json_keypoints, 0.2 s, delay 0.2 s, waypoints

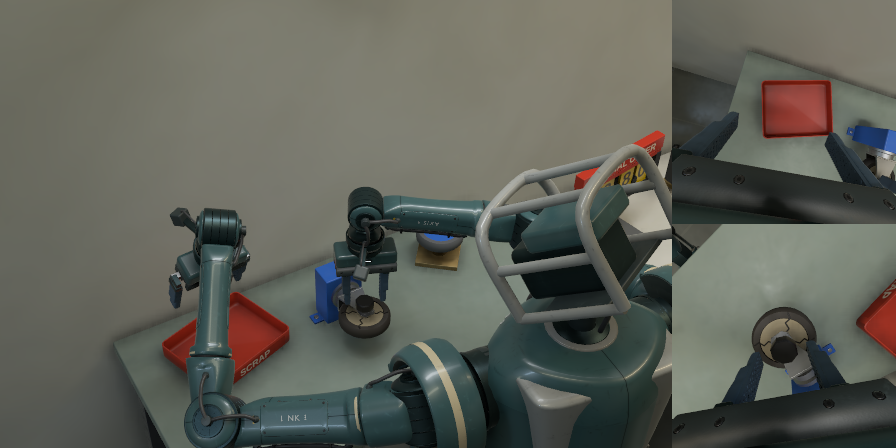R 478 136 128, 0 0 -100, 26 97 0, 56. L 505 427 233, 39 8 -92, 20 -98 1, 110. Base. Camera -751 670 1428, 71 -28 -64, -37 -93 -1
{"right": {"points": [478.9, 136.1, 247.7, 468.7, 99.7, 127.7, 488.2, 172.8, 127.7]}, "left": {"points": [458.7, 418.0, 342.9, 518.2, 363.4, 232.9, 491.7, 490.7, 232.2]}, "base": [0.0, 0.0, 0.000]}

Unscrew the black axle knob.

{"right": {"points": [479.1, 136.1, 229.3, 469.5, 99.6, 109.3, 487.8, 173.0, 109.4]}, "left": {"points": [458.4, 416.9, 342.6, 518.5, 363.8, 232.3, 491.4, 490.9, 232.8]}, "base": [0.2, 0.3, 0.000]}
